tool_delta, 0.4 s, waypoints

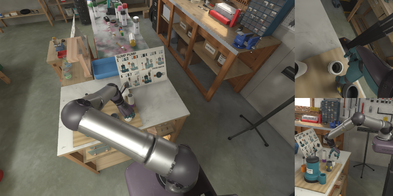R -131 806 482, -14 98 17, 79 21 -57, 47, tips 15 5 124, 15 89 125, 6 44 74, -10 40 66, -21 39 59. Base. Camera 1764, 0 79 61, 100 0 0

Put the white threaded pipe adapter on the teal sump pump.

R500501546501500500499t500500500i500500500m500500500r500500500l500500500
